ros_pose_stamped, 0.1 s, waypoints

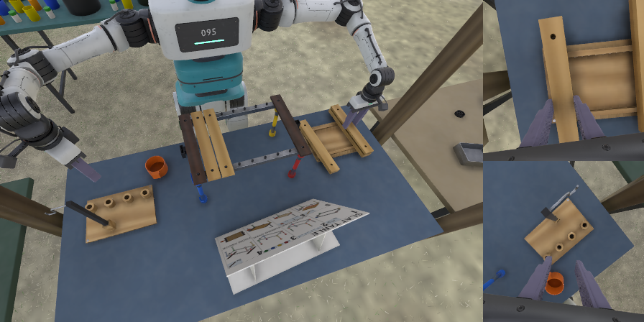R 474 -433 253, -1 0 -100, -74 -68 1, 46. L 365 576 59, 0 0 -100, 9 -100 0, 40. Base. Camera 880 -90 854, -48 15 -86, 25 97 3
right_pose: {position: {x: 0.4744, y: -0.4326, z: 0.2527}, orientation: {x: 0.916, y: -0.402, z: -0.004, w: 0.003}}
right_gripper: {position: 0.0463}
left_pose: {position: {x: 0.3648, y: 0.5756, z: 0.0594}, orientation: {x: -0.999, y: -0.045, z: -0.002, w: 0.000}}
left_gripper: {position: 0.0399}
base: {forward: 0.0000, left: 0.0000, turn_left: 0.000}

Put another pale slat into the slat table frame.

right_pose: {position: {x: 0.4742, y: -0.4321, z: 0.2525}, orientation: {x: 0.915, y: -0.403, z: -0.005, w: 0.002}}
left_pose: {position: {x: 0.3648, y: 0.5679, z: 0.0693}, orientation: {x: -0.999, y: -0.046, z: -0.002, w: 0.000}}
left_gripper: {position: 0.0329}
base: {forward: 0.0002, left: 0.0000, turn_left: 0.000}
